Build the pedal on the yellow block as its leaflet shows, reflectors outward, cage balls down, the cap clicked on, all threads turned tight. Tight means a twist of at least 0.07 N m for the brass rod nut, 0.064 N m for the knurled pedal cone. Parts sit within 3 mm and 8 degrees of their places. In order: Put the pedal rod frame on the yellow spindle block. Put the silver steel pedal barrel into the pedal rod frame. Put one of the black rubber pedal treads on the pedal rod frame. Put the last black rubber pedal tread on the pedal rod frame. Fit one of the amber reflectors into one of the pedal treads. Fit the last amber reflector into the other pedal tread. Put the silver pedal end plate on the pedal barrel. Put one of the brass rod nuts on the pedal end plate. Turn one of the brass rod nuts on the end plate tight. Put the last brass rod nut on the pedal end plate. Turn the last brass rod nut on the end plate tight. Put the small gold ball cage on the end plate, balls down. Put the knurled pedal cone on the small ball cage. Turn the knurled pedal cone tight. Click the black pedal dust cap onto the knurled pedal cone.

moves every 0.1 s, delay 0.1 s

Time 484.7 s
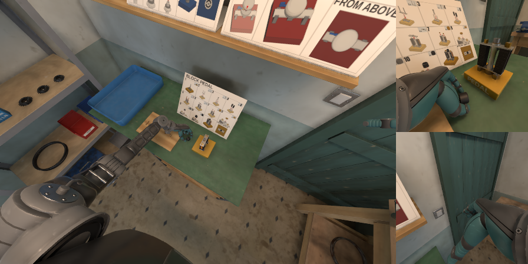C564 R605556285501582557600500499096t515488623i521606624m504606625r487607622e618546181 L484705342531584456418500443023t515480624i515427625m506456566r490458559e410636277 E531564

Lm500500506r500502506
Lm500501505r500500504
Lr500500503
Lm500500502
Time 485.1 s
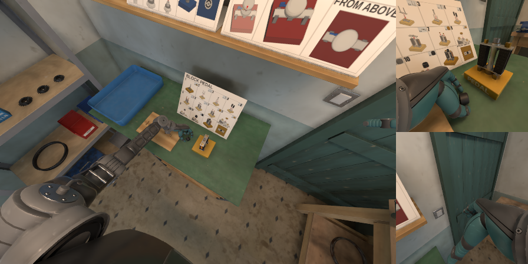C564 R605556285501582557600500499096t515488623i521606624m504606625r487607622e618546181 L484705342531584456418500443024t515481624i515426625m506457574r490460566e410636277 E531564

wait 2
L501499500505500503500
L501498498512500508500
L501497496518500513500e483501485
L503496495523500516500e483501482
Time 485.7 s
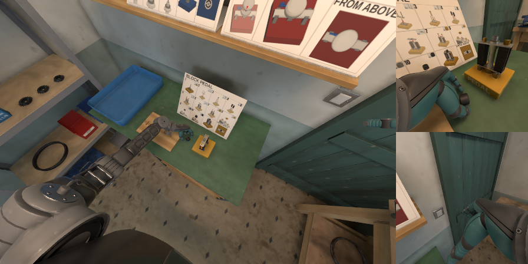C564 R605556285500582557600500499096t515488623i521606624m504606625r487607622e618546181 L483705342523591467418500443025t515481624i515426625m506456574r490460566e405636273 E531564

L504495494526500517500e487502481
L504496494527501517500e494505478
L504498494527501518500
L504499495527500518500
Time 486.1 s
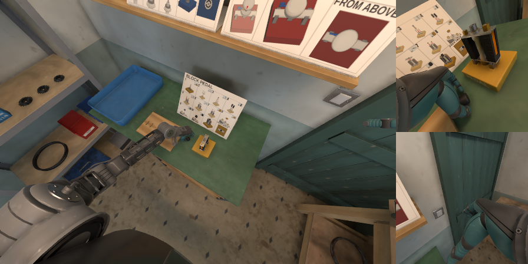C564 R605556285500582557600500499096t515488623i521606624m504606625r487607622e618546181 L484704341498600504417501444025t515481624i515426625m506456574r490460566e402638263 E531564

L504500496527500518500
L503502496527500519500
L503503496525500517500
L502504497521500515500
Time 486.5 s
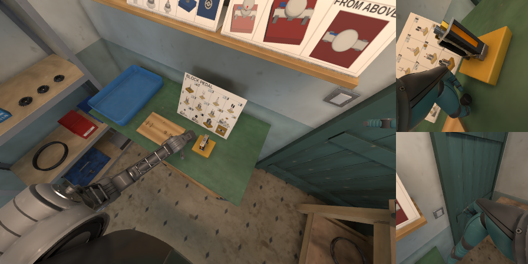C564 R605556285500582557600500499096t515488623i521606624m504606625r487607622e618546181 L484703341475589538417501444025t515481624i515426625m506456574r490460566e408642253 E531564

L501503498514500510500
L501501499507500505500
hold
hold
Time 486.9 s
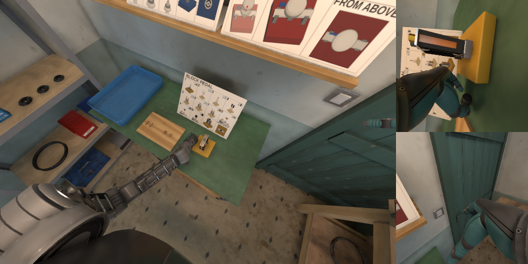C564 R605556285501582557600500499096t515488623i521606624m504606625r487607622e618546181 L485703341463574556417501444025t515481624i515426625m506456574r490460566e415645244 E531564

L499501500
L498503499
L497506498499499500500
hold
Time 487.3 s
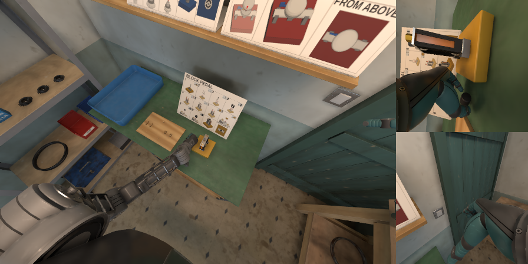C564 R605556285500582557600500499096t515488623i521606624m504606625r487607622e618546181 L484705340463574555417500444025t515481624i515426625m506456574r490460566e415645244 E531564

hold
hold
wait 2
Lt500495500i500505500
hold
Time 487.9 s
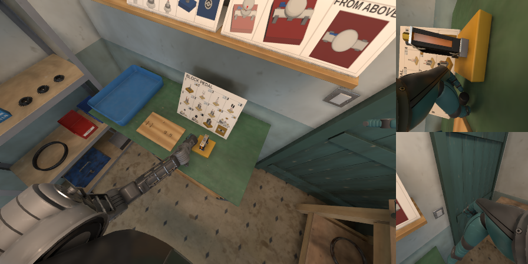C564 R605556285501582557600500499096t515488623i521606624m504606625r487607622e618546181 L484705340463575555417500444023t515480624i515427625m506456574r490460566e415645244 E531564

Li500505500
Lt500496500i500505500
Li500505500
Lt500496500i500505500
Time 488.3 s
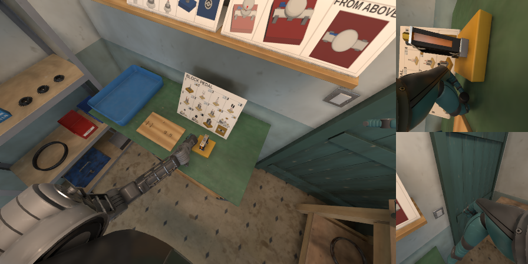C564 R605556285501582557600500499096t515488623i521606624m504606625r487607622e618546181 L484705340463575555417500444014t515474624i516434626m507456574r490460566e415645244 E531564

Lt500496500i500505500
Lt500498500i500503499
Lt501494498i501508497m500500499r500500498
Lt501488497i502512496m500500497r500500497
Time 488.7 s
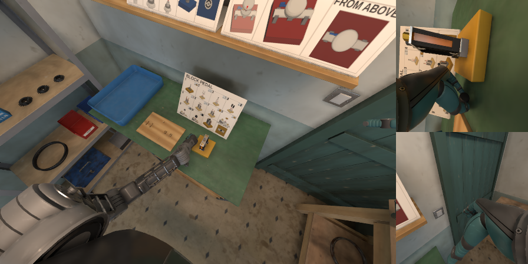C564 R605556285501582557600500499096t515488623i521606624m504606625r487607622e618546181 L484705340463575555417500444013t515474625i515435626m507456574r490460566e415645244 E531564

Lt501487497r500500497
Lt501487497i501511497m500500497r500500497
Lm500500497r500500497
Lm500500497r500500497
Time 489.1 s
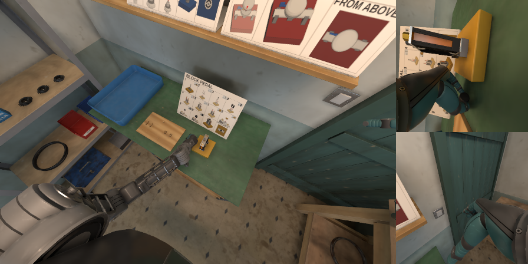C564 R605556285501582557600500499096t515488623i521606624m504606625r487607622e618546181 L484705340463575555417500444012t515473624i515436625m507456570r490460561e415645244 E531564

Lm500500497r500500497
L500491500
L500475500499500500500i502512497m500500497r500499498
L503464500493502498500
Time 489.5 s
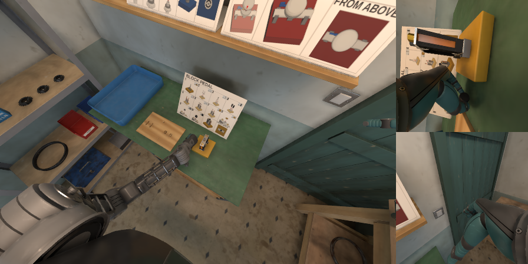C564 R605556285501582557600500499096t515488623i521606624m504606625r487607622e618546181 L484702340463575555417500444012t515473624i515436625m507456567r490460559e415645244 E531564

L508460498483504494500m500500497r500499498
L513463497476506492500
L515470496473508491500
L516475496471508490500m500499499r500498499
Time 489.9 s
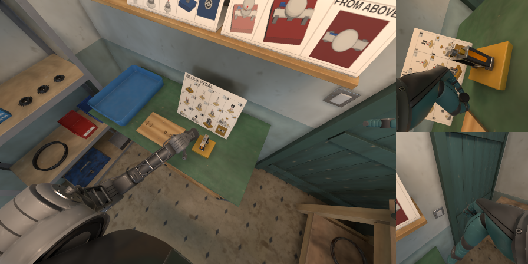C564 R605556285500582557600500499096t515488623i521606624m504606625r487607622e618546181 L488687338473590535414494450012t515473624i515436625m507456564r490459556e410643253 E531564

L516476496470508490500
L516477497471508489500
L516477497471508489500
L516478497470508490500
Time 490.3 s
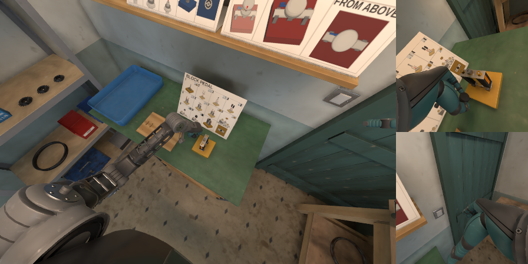C564 R605556285501582557600500499096t515488623i521606624m504606625r487607622e618546181 L497676334492599491406489467012t515473624i515436625m507455563r490457556e415640271 E531564

L517478498471508490500
L517479497471508490500
L517480496471508490500
L517483497472507490500
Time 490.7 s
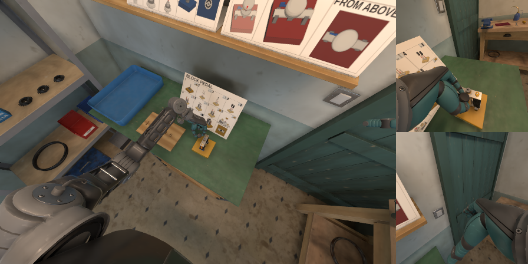C564 R605556285501582557600500499096t515488623i521606624m504606625r487607622e618546181 L505666331503587450402493483012t515473624i515436625m507455563r490457556e427636282 E531564

L516490497472507490500
L512503497478506493500
L507517498489503497500
L502519499
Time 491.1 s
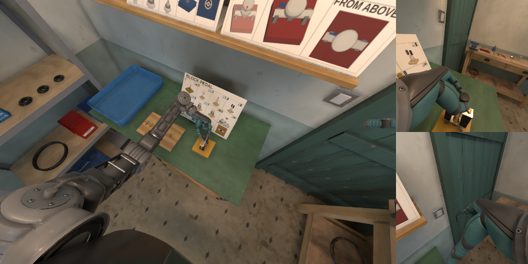C564 R605556285501582557600500499096t515488623i521606624m504606625r487607622e618546181 L510665329506567426400500492012t515473624i515436625m507455563r490457556e437632288 E531564

L500510500
hold
hold
hold
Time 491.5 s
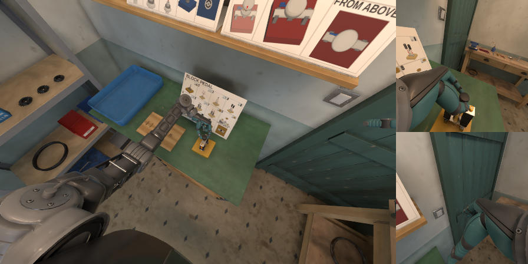C564 R605556285501582557600500499096t515488623i521606624m504606625r487607622e618546181 L510668329506567426400500492012t515473624i515436625m507455563r490457556e438632289 E531564

L499501499
L500503499
L501505499500500501500t500488496
L501505499500500502500
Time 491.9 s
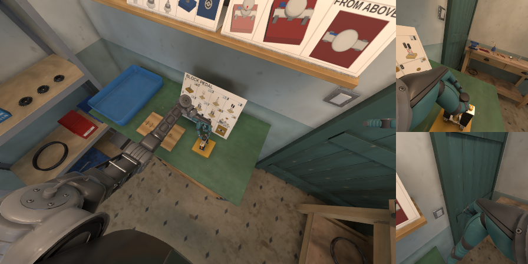C564 R605556285500582557600500499096t515488623i521606624m504606625r487607622e618546181 L510670329505567426400499492012t515473624i515436625m507455563r490457556e438632289 E531564

L501505499500499502500
L501505499
L500505500
L500505501
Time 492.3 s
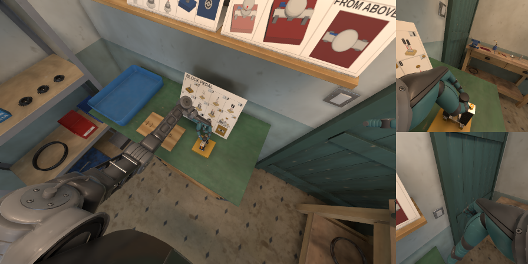C564 R605556285501582557600500499096t515488623i521606624m504606625r487607622e618546181 L510672328505567426400497491012t515473624i515436625m507455563r490457556e439632288 E531564

L500505500
L500505499
L500505500
L500505500
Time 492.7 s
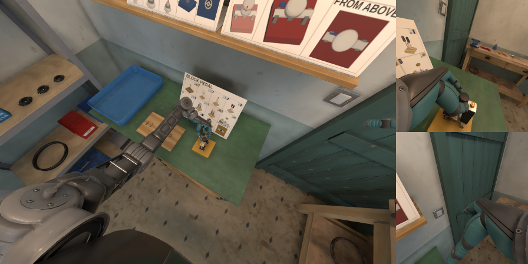C564 R605556285501582557600500499096t515488623i521606624m504606625r487607622e618546181 L510674328505567426400498491012t514473624i515436625m507455563r490457556e439632289 E531564

L500504500
hold
L500500500
hold
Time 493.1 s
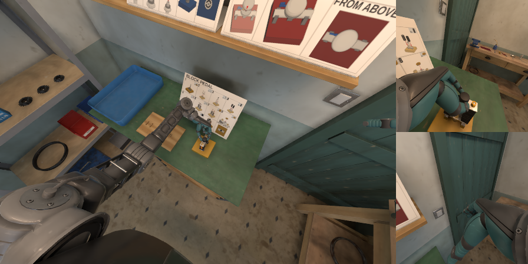C564 R605556285501582557600500499096t515488623i521606624m504606625r487607622e618546181 L511674329505567426400498491012t515473624i516436625m507455563r490457556e439632289 E531564

hold
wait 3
Lt500484496i502516495
L499503499t501479494i503521492
L499504499t501478494
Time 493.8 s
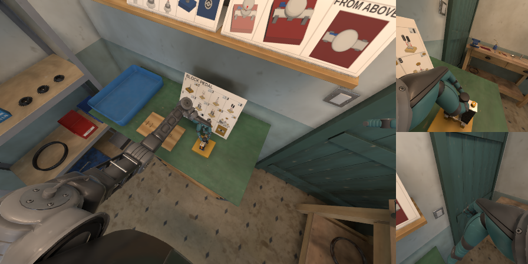C564 R605556285501582557600500499096t515488623i521606624m504606625r487607622e618546181 L511675328505567426400498491012t515473624i515437625m507455563r490457556e439632289 E531564

L499506499t501477493i504522492
L499507499i504521492
L499508499
L500508499
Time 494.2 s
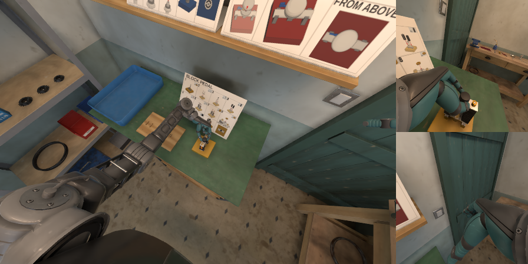C564 R605556285501582557600500499096t515488623i521606624m504606625r487607622e618546181 L511675329505567426400498491011t517473624i517437625m507455563r490457556e439632289 E531564

hold
hold
hold
L499502498t498485496i501513496
L499498498t499496499i500503499
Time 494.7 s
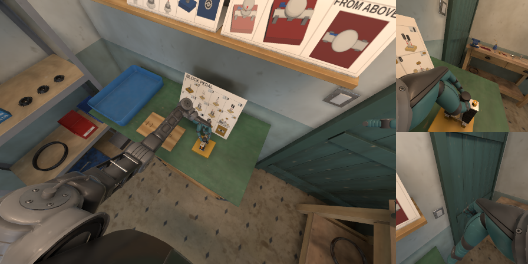C564 R605556285501582557600500499096t515488623i521606624m504606625r487607622e618546181 L511675329505567426400498491012t518473624i517438625m507455563r490457556e440632289 E531564

L499498498t500502500i500499500
Lt501504500i500497500
Lt501507500i500493500m500500501r500501501
Lt499510500i499488500m500501505r500502505
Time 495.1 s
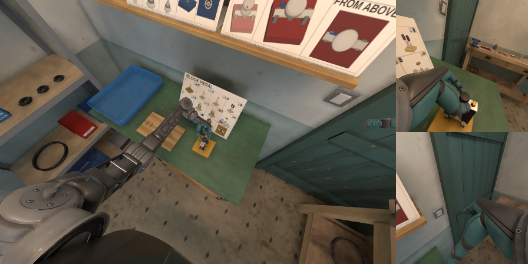C564 R605556285501582557600500499096t515488623i521606624m504606625r487607622e618546181 L510675328505567426400497491018t518477624i517433625m507455563r490457556e439632289 E531564

Lt498506500m500500506r500503506
Li498495500m499500506r500502506
Li499499500m499500506r500501505
Lt499500500r500500504
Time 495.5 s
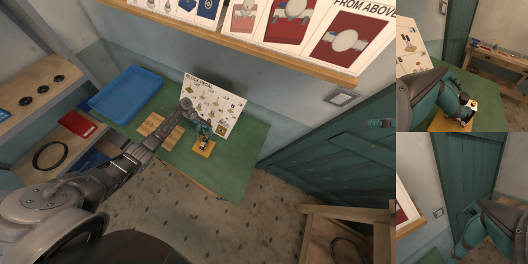C564 R605556285501582557600500499096t515488623i521606624m504606625r487607622e618546181 L510675328505567426400498491029t516483624i515423625m506456571r490460563e439632289 E531564

Lm500501503
L501499500
Lm500500501
hold
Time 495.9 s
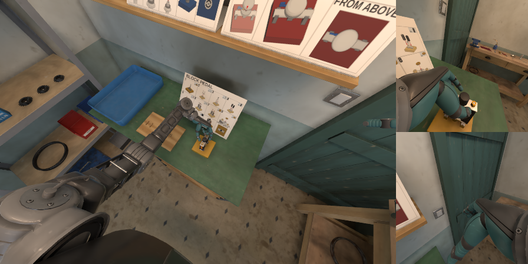C564 R605556285501582557600500499096t515488623i521606624m504606625r487607622e618546181 L511675328505567426400498491028t515483624i515423625m506456574r490460566e439632289 E531564

hold
L498485499501500500500t500512500i500488500
L496469498502499500500i500487500
L488461495505496501500t500510500
L479460490508493502500
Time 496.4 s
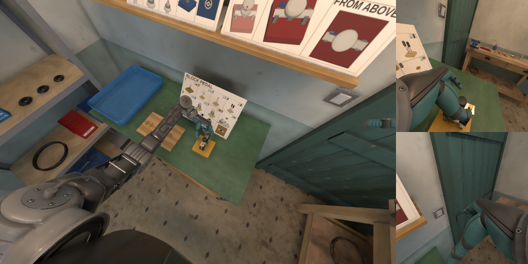C564 R605556285500582557600500499096t515488623i521606624m504606625r487607622e618546181 L509666328506569428401498490044t515493624i515412626m506456574r490460566e434634286 E531564

L471465486511490502500
L467470485513488502500
L465472484513488502500
L465474484513489503500
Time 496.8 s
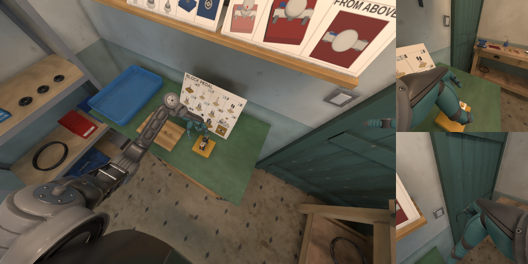C564 R605556285500582557600500499096t515488623i521606624m504606625r487607622e618546181 L499653324512580441403497476047t515496624i515411625m506456574r490460566e421638277 E531564

L469476485512489503500e471503471
L474479487511491502500
L485487492506495501500
L494496498
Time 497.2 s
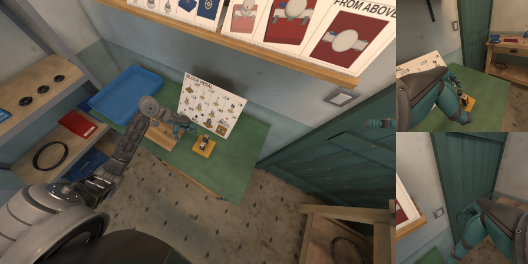C564 R605556285500582557600500499096t515488623i521606624m504606625r487607622e618546181 L485643318517590460408500460047t515496624i515411625m506456574r490460566e408640265 E531564

L500499501500500500500
hold
hold
hold
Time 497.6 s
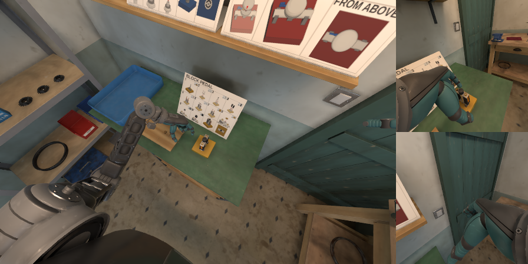C564 R605556285500582557600500499096t515488623i521606624m504606625r487607622e618546181 L484642317518591462409500458047t515496624i515411625m506456574r490460566e406639264 E531564

hold
hold
hold
hold
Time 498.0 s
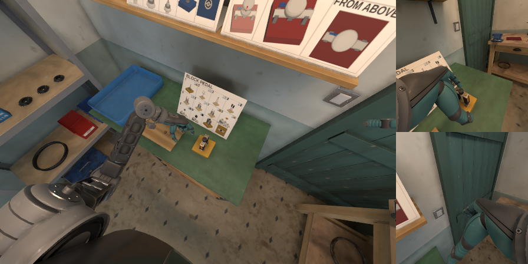C564 R605556285501582557600500499096t515488623i521606624m504606625r487607622e618546181 L484642317517591462409500459047t515496624i515411625m506456574r490460566e406640264 E531564

hold
hold
hold
hold
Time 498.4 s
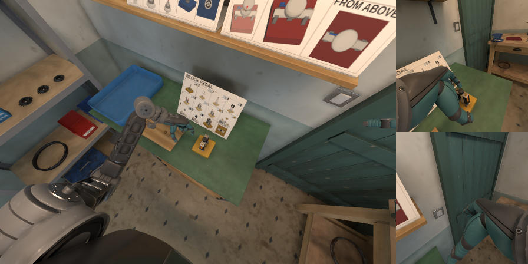C564 R605556285501582557600500499096t515488623i521606624m504606625r487607622e618546181 L484642318517591462409500459047t515496624i515411625m506456574r490460566e406640264 E531564

done
